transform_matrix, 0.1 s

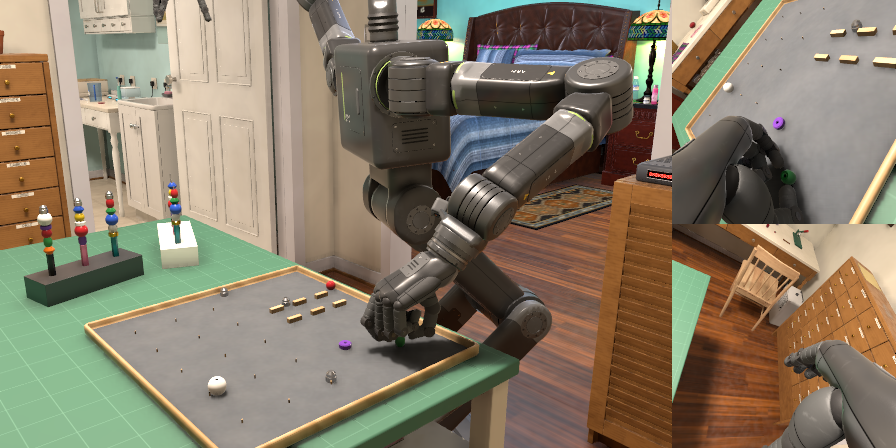R 415 -369 479, 0 0 -100, 100 0 0, 96, tips 15 -12 123, 21 106 124, 4 106 125, -13 107 122, -28 104 102. L 185 583 11, 0 0 -100, -100 4 0, 10, tips 17 -29 106, 18 -65 107, 6 -44 74, -10 -40 65, -21 -39 59. Base. Camera 479 1350 423, -24 -93 -28, -97 26 -1
right matrix: 0.000 1.000 0.004 0.415 1.000 0.000 0.001 -0.369 0.001 0.004 -1.000 0.479; gripper: 0.096; thumb: 0.015 -0.012 0.123; index: 0.021 0.106 0.124; middle: 0.004 0.106 0.125; ring: -0.013 0.107 0.122; little: -0.028 0.104 0.102
left matrix: -0.045 -0.999 0.003 0.185 -0.999 0.045 0.003 0.583 -0.003 -0.003 -1.000 0.011; gripper: 0.010; thumb: 0.017 -0.029 0.106; index: 0.018 -0.065 0.107; middle: 0.006 -0.044 0.074; ring: -0.010 -0.040 0.065; little: -0.021 -0.039 0.059
base: 0.000 0.000 0.000

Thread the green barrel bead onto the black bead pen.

right matrix: 0.000 1.000 0.003 0.415 1.000 0.000 0.002 -0.369 0.002 0.003 -1.000 0.479
left matrix: -0.045 -0.999 0.003 0.185 -0.999 0.045 0.003 0.583 -0.004 -0.003 -1.000 0.003; thumb: 0.017 -0.029 0.107; index: 0.018 -0.065 0.108; ring: -0.010 -0.041 0.065
